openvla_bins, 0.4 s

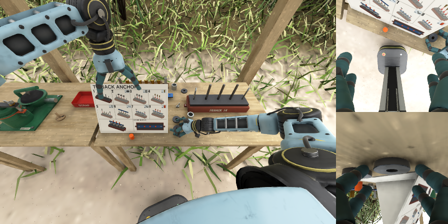R 54 93 764, -66 13 74, -50 67 -55, 66, tips 18 -41 131, 19 41 131, -19 41 131, -19 -41 131. L -177 -87 444, 0 64 77, 93 -28 23, 112, tips 19 66 131, 19 -66 131, -19 -66 131, -19 66 131. Base. Camera 675, 0 -64 -77

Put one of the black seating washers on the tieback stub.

128 128 128 128 128 128 94 128 130 128 128 124 128 128 117 128 128 139 128 128 128 128 128 128 128 255 128 128 128 128 128 128 128 128 128 128 128 128 128 128 128
